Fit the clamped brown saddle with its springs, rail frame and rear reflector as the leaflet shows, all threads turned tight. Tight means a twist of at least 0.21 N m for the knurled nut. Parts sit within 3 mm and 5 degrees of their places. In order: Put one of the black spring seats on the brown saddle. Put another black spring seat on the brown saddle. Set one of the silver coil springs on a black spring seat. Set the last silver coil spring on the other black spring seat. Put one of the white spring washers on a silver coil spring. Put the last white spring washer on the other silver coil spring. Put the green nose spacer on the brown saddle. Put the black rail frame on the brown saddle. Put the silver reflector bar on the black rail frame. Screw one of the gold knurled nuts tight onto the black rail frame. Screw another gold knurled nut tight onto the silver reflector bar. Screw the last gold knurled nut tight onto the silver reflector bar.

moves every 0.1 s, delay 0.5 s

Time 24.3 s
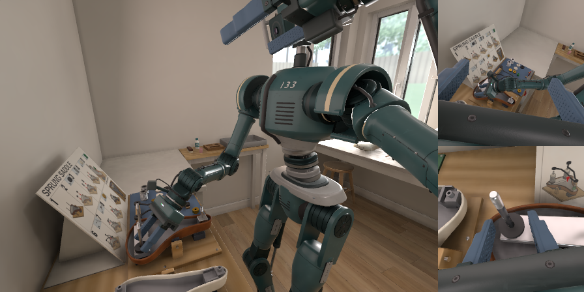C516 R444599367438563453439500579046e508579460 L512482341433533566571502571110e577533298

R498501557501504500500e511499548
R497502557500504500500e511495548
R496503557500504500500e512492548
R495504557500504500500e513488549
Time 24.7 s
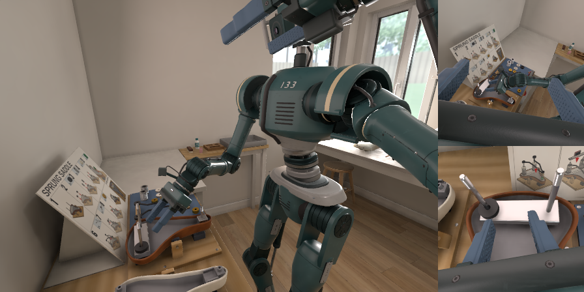C516 R448595383437563455441500581046e511583474 L512482341433532566571502571110e577533298

R495505557500504500500e513484548
R494505556500504500500e514480547
R494505557501503500500e514477545
R493506557501503501500
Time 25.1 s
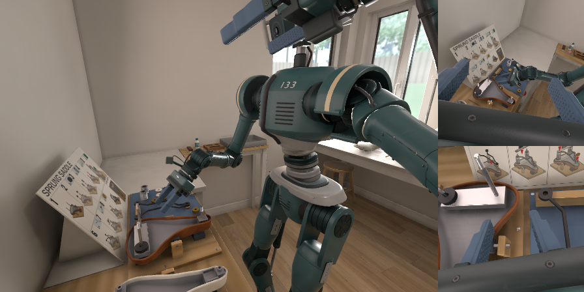C516 R447595407435563458445500584050e516582494 L512482341433532566571502571110e577534298

R493507556500504501500
R492506556500504500500
R492506556500504500500e513469533
R493506553500504500500e513471527
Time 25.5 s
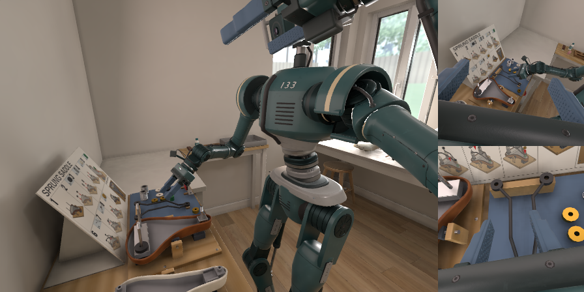C516 R444597431433564461450501587050e521576515 L512482341433532566571502571110e577533298

R494506543500503500500e510476520
R495504534501502500500
R496505528501502500500
R497504524500502500500
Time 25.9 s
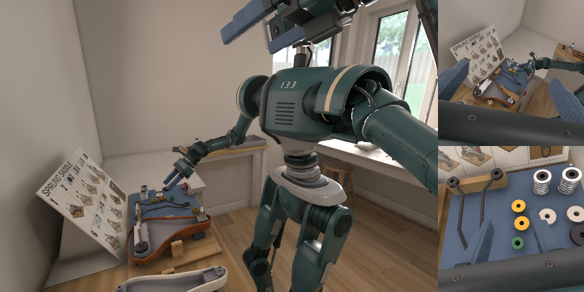C516 R441600454431563464454500589050e525564532 L512482341433532566571502571110e577533298

R498502515
hold
hold
R500501500
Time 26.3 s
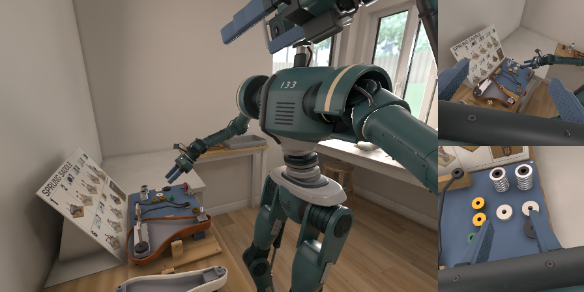C516 R438602472430564467457500591050e529553542 L512482341433533566571502571110e577533298

R500502500
R498506500
R496512498
R494521497
